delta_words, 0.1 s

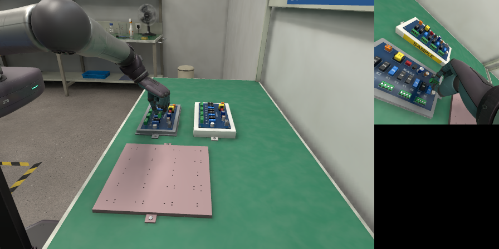R -95 363 826, 0 100 0, 100 0 -7, 0, tips 15 37 124, 16 59 125, 7 45 63, -10 43 55, -22 42 51. Base. Camera 422, 1 45 89, 100 -2 0

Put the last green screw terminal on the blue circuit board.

R left 22 away 69 tipaway 0t501510497i502490497m500500501r500500500l500500500 B500500500
